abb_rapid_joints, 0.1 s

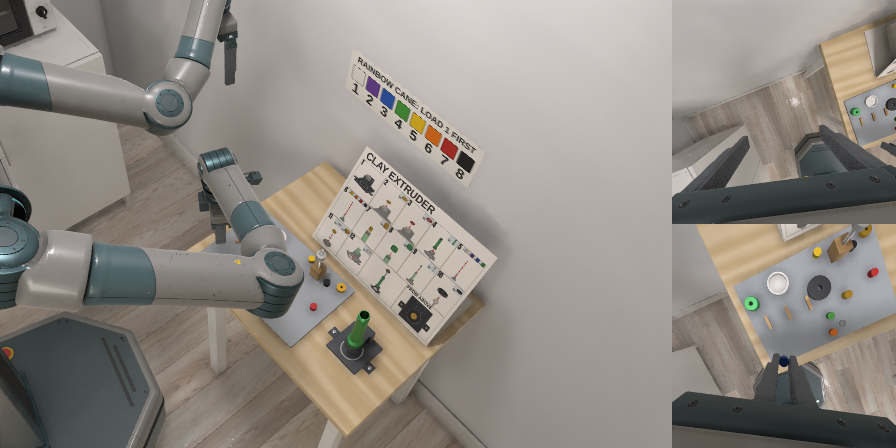R joints 70 23 -97 106 -113 81 -75, 509 -49 113, 1 0 -100, -32 -95 0, 17. L joints 66 -24 51 87 -64 -116 -50, 675 309 310, 0 0 -100, 0 -100 0, 128. Torso joints 806. Base. Camera 146 -857 1434, 39 44 -81, 85 -51 13
T_ROB_R: MoveAbsJ [69.6,23.0,-96.9,106.3,-113.0,81.4,-74.9], vmax, fine, tool0;
T_ROB_R: g_MoveTo 17.2;
T_ROB_L: MoveAbsJ [66.3,-23.5,50.8,86.8,-64.1,-115.6,-49.7], vmax, fine, tool0;
T_ROB_L: g_MoveTo 128.0;
Set_torso [806.4];
Set_base [0.0,0.0,0.0];

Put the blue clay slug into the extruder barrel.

T_ROB_R: MoveAbsJ [74.6,29.2,-94.2,109.2,-106.8,83.7,-79.7], vmax, fine, tool0;
T_ROB_R: g_MoveTo 14.2;
